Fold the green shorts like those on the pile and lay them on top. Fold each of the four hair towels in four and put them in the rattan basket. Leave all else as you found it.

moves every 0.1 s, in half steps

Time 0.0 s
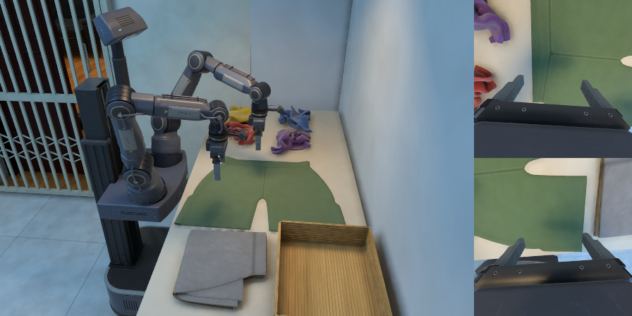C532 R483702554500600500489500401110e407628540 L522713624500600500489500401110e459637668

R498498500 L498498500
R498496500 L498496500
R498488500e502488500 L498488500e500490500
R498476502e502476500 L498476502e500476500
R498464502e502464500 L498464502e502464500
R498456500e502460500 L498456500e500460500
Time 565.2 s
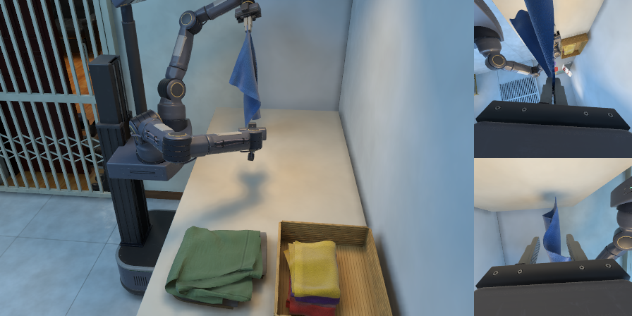C532 R513700631499531595400500499050e449666535 L511611693499556417593470478003e441613748

hold
hold
hold
hold
hold
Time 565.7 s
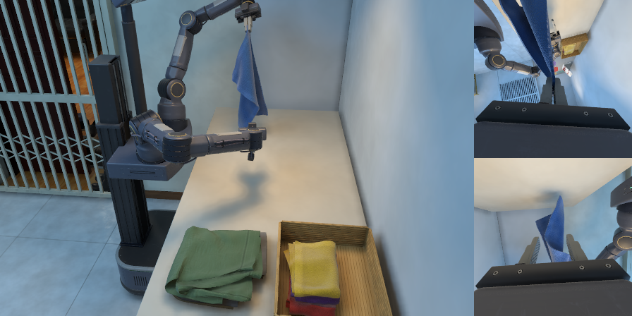C532 R513700631499531595400500499050e449666535 L511611693499556417593470478003e441613748

hold
hold
hold
hold
hold
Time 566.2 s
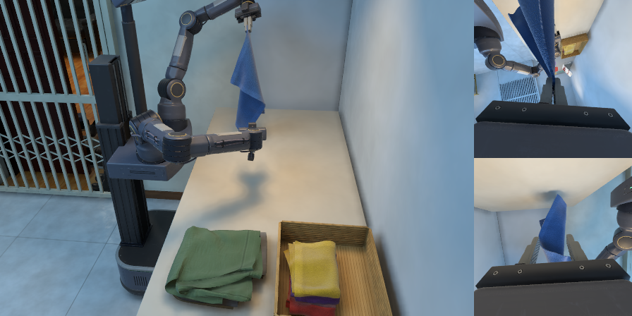C532 R513700631499531595400500499050e449666535 L511611693499556417593470478003e441613748

hold
hold
hold
hold
hold
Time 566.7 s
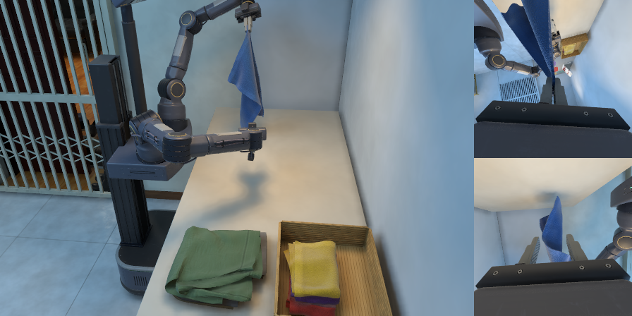C532 R513700631499531595400500499050e449666535 L511611693499556417593470478003e441613748

hold
hold
hold
L496500500506500495500
L496500500509502493500
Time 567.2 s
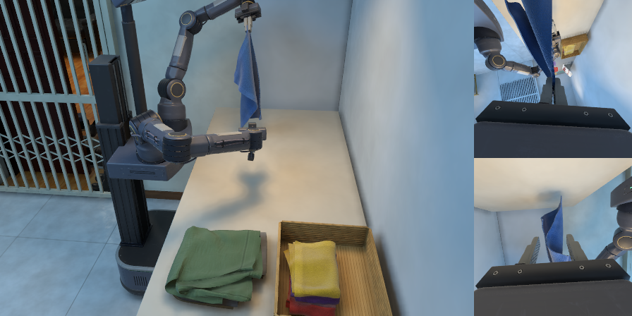C532 R513700631499531595400500499050e449666535 L511612693500557418593469478003e441613748

L496500500513504491500
L496500500515506488500
L496500500519506486500
L496500500521506486500
L496500500523506485500
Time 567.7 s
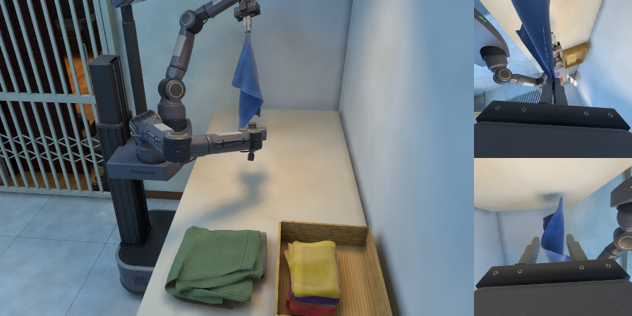C532 R513700631499531595400500499050e449666535 L510612693502568427588464469003e443612745

L494502501523506485500
L494500501522508483500
L496500500524508483500
L496500500524508483500
L496500500524508483500
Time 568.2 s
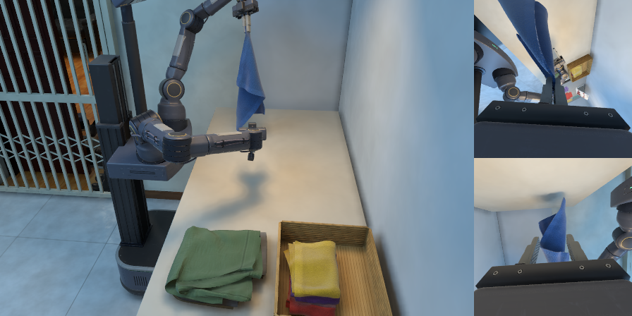C532 R513700631499531595400500499050e449666535 L510612693509581443580460455003e443610742

L496500500522508483500
L496500500521506486500
L496500502519506488500
L496498502519506488500
L496498502515506490500
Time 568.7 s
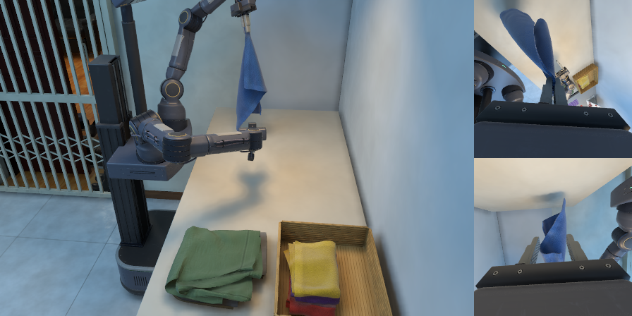C532 R513700631499531595400500499050e449666535 L510613693516589457572460444003e442609739

L496498500511504491500
L498500500508502495500
hold
hold
hold
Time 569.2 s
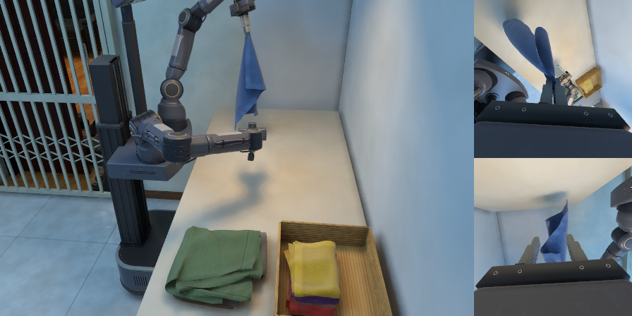C532 R513700631499531595400500499050e449666535 L510613693519591463569461440003e442608738

hold
hold
L496500502
hold
hold
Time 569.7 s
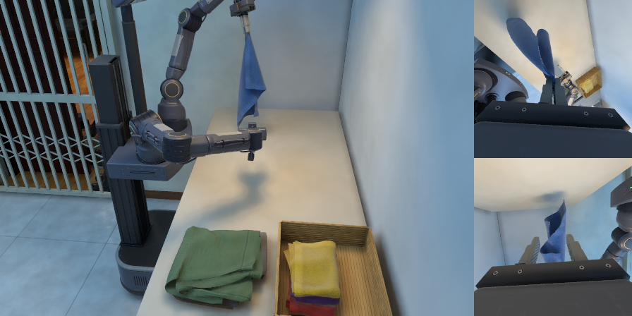C532 R513700631499531595400500499050e449666535 L510613693519591462570461440003e442608738

hold
hold
hold
hold
hold
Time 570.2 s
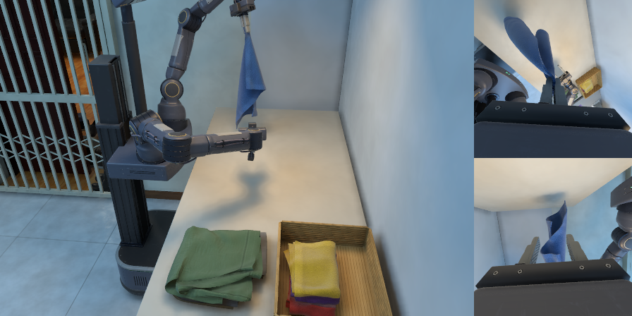C532 R513700631499531595400500499050e449666535 L510613693519591462569461440003e442608738

hold
hold
hold
hold
hold
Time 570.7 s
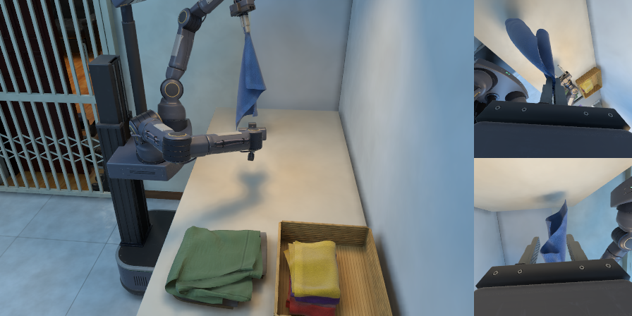C532 R513700631499531595400500499050e449666535 L510613693519591462570461440003e442608738

hold
hold
hold
hold
hold
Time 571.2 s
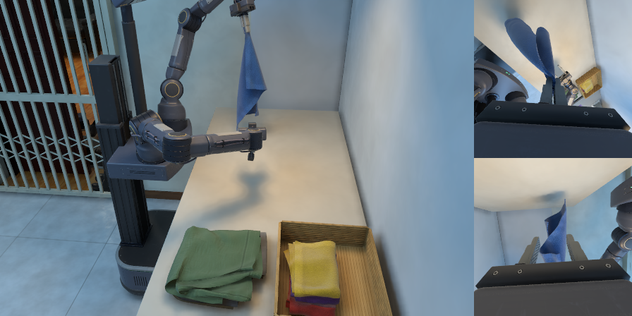C532 R513700631499531595400500499050e449666535 L510613693519591462570461440003e442608738

hold
hold
hold
hold
hold
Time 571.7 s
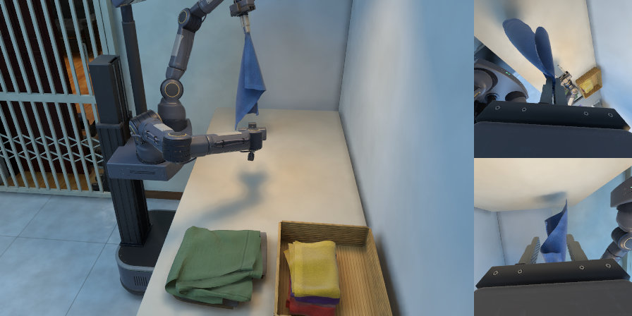C532 R513700631499531595400500499050e449666535 L510613693519591462570461440003e442608738

hold
hold
hold
hold
hold
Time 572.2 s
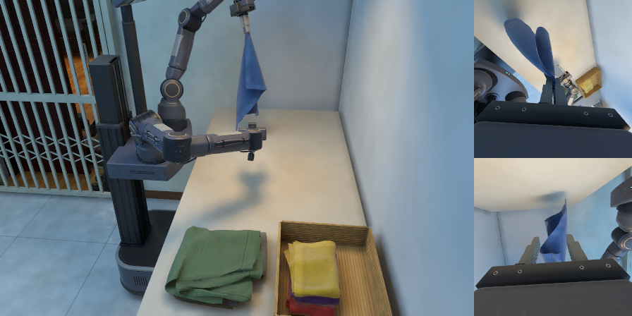C532 R513700631499531595400500499050e449666535 L510613693519591462570461440003e442608738

hold
hold
hold
hold
hold
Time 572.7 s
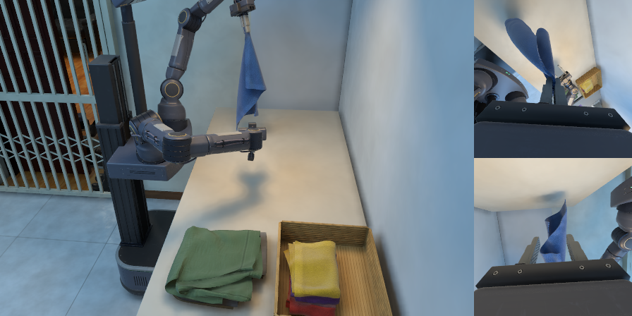C532 R513700631499531595400500499050e449666535 L510613693519591462570461440003e442608738

hold
hold
hold
hold
hold
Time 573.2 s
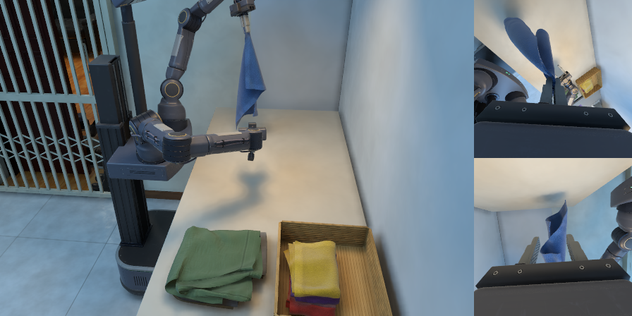C532 R513700631499531595400500499050e449666535 L510613693519591462570461440003e442608738

hold
hold
hold
hold
hold
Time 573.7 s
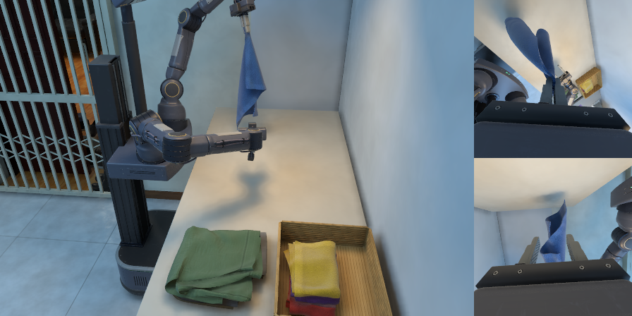C532 R513700631499531595400500499050e449666535 L510613693519591462570461440003e442608738

hold
hold
hold
hold
hold
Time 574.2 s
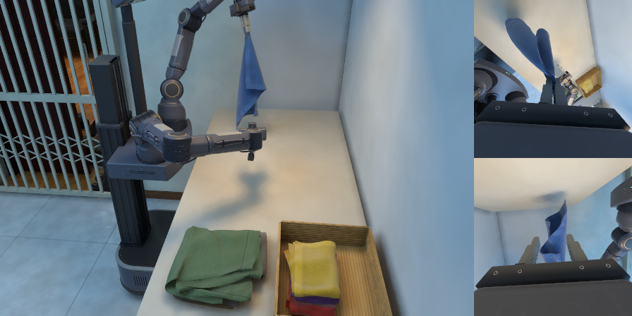C532 R513700631499531595400500499050e449666535 L510613693519591462570461440003e442608738

hold
hold
hold
hold
hold
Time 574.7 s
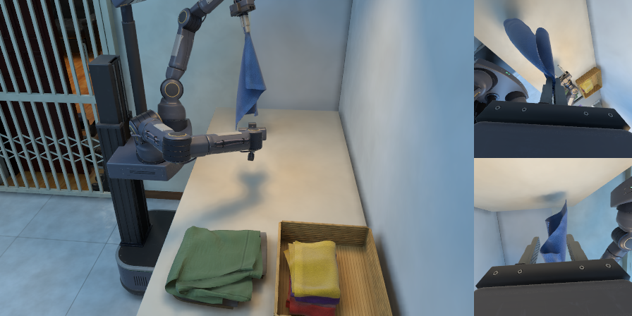C532 R513700631499531595400500499050e449666535 L510613693519591462570461440003e442608738

hold
hold
hold
hold
hold
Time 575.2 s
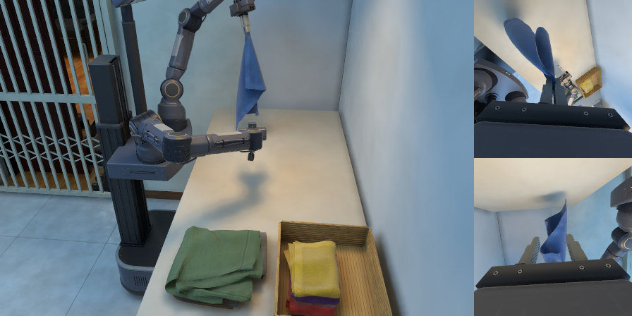C532 R513700631499531595400500499050e449666535 L510613693519591462570461440003e442608738

hold
hold
hold
R500506536500506500500
R502514572500510500497e528510515
R502518590500512500500e539516522
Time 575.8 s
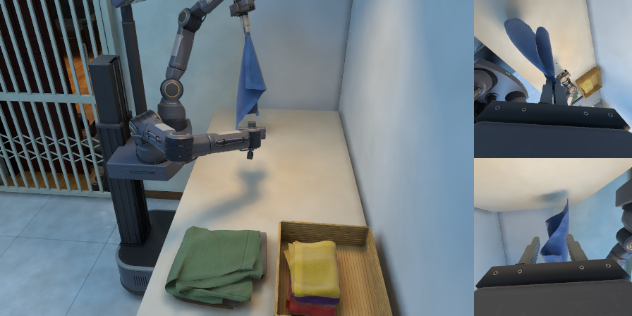C532 R514702638502531595400500503050e451667536 L510613693519591463570461440003e442608738

R504518588500512500500
R502516588500512500500
R502516588500512500500
R503516586500514498500
R504518588500514498500
